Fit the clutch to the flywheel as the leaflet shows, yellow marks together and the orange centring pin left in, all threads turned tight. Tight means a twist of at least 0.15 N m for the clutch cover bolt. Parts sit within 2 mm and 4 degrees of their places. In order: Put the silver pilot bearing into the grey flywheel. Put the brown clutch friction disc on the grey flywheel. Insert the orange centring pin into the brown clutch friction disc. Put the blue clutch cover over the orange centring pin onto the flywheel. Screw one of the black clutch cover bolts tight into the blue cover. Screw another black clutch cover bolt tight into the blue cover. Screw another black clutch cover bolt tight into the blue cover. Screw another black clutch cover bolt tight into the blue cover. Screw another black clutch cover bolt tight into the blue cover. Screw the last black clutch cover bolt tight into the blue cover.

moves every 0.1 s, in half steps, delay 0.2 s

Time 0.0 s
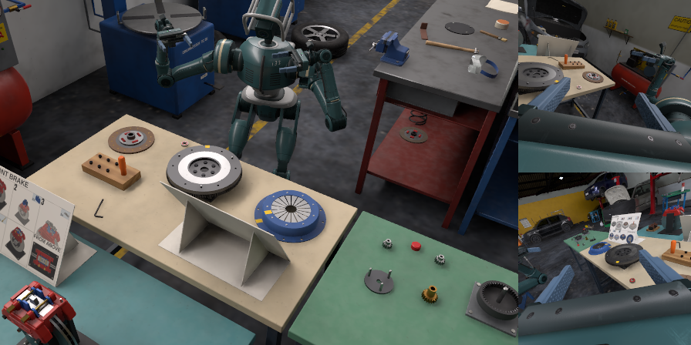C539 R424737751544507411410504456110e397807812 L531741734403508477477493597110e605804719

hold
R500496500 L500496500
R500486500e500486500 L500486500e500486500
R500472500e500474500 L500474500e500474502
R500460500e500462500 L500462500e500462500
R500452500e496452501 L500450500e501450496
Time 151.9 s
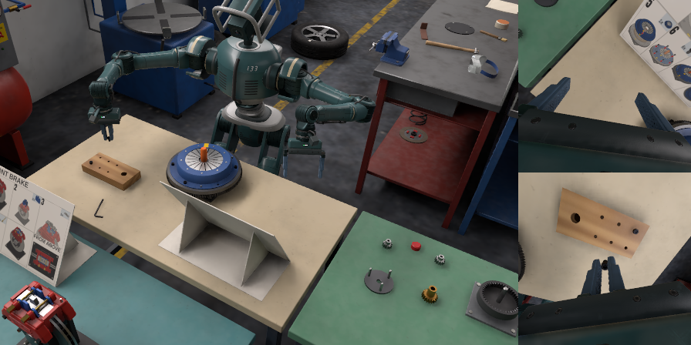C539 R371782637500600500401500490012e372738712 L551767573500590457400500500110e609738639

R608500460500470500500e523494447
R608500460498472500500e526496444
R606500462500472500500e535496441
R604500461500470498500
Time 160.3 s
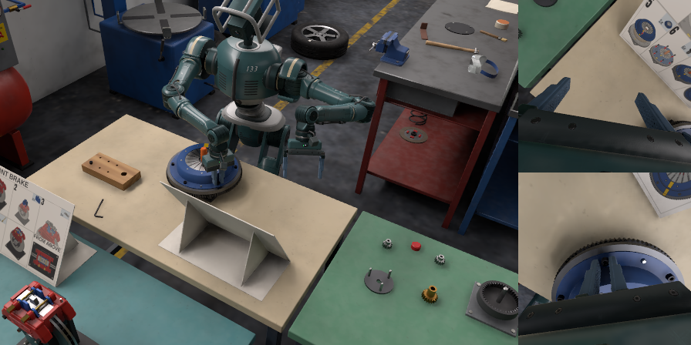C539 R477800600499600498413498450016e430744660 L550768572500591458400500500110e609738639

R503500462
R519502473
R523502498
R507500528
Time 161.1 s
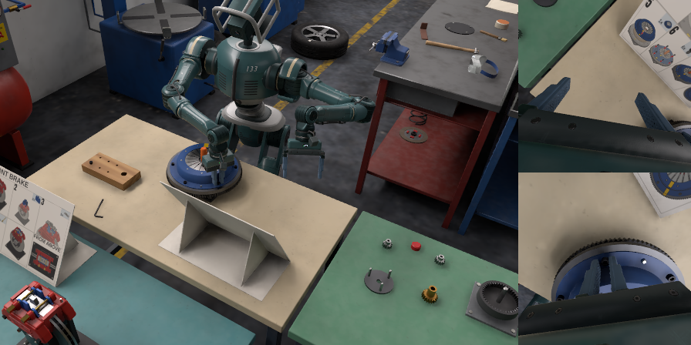C539 R477801600499600498413498450016e430744660 L550768572500591458400500500110e609738639

R504500464
R519500473
R523502498
R507500528
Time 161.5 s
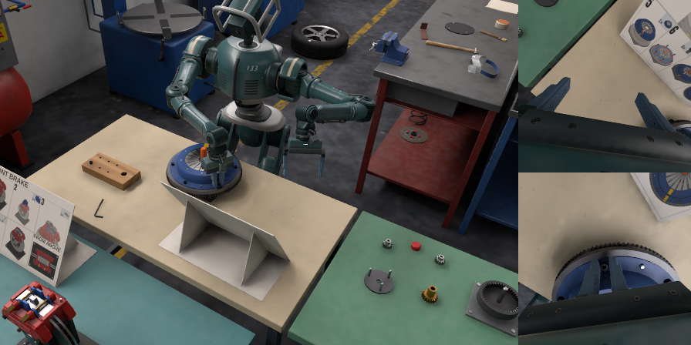C539 R478801597500600500414500449016e434744659 L551767573500590457400500500110e609738639

R487500542
R476500530
R476500500
R486500477
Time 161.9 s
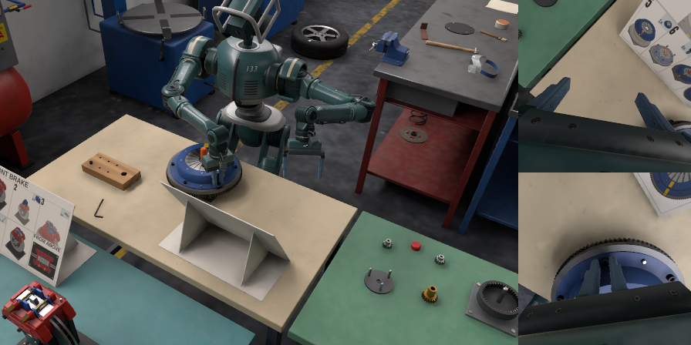C539 R477801600499600498413498450016e430744660 L550768572500591457400500500110e609738639

R504500464
R519500473
R523502498
R507502528
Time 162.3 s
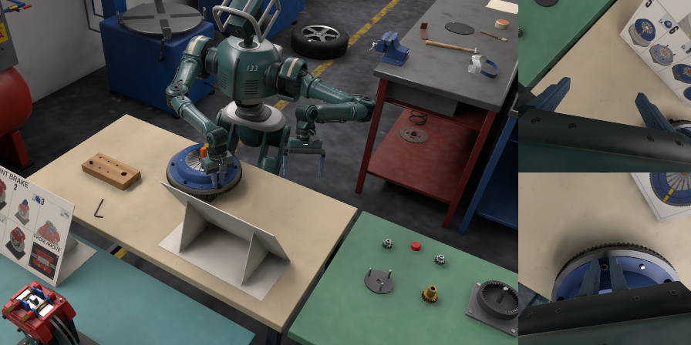C539 R478801597500600500414500449016e434744659 L551767573500590457400500500110e609738639

R487500542
R476500530
R476500500
R488500478
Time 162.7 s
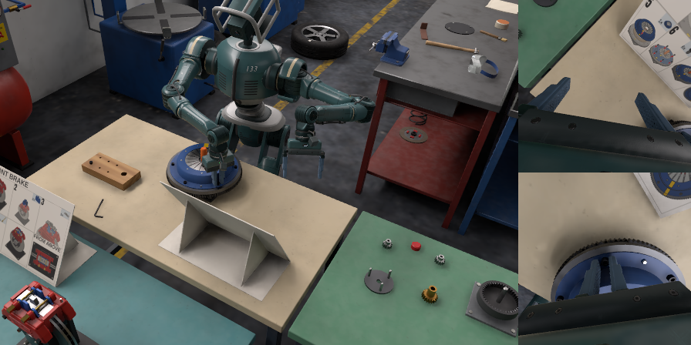C539 R477801600499600498413498450016e430744660 L550768572500591457400500500110e609738639

R504500464
R519500473
R523500498
R507500528
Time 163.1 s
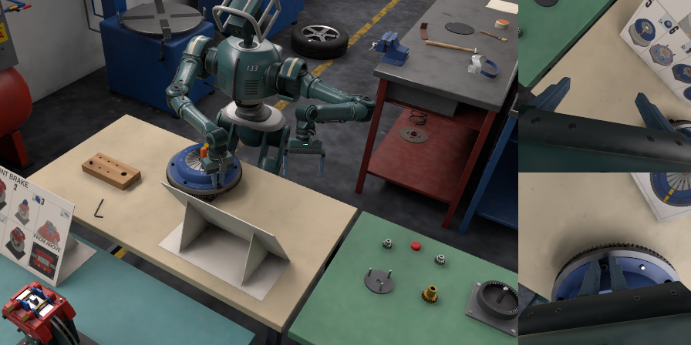C539 R478801597500600500414500449016e434744659 L551767573500590457400500500110e609738639

R487500542
R476500532
R475500504
R486500477
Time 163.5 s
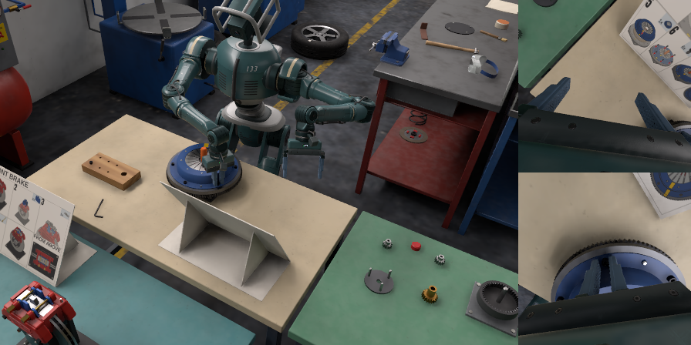C539 R477801600499600498413498450016e430744660 L550768572500591458400500500110e609738639

R504500464
R519500473
R523502496
R508502526
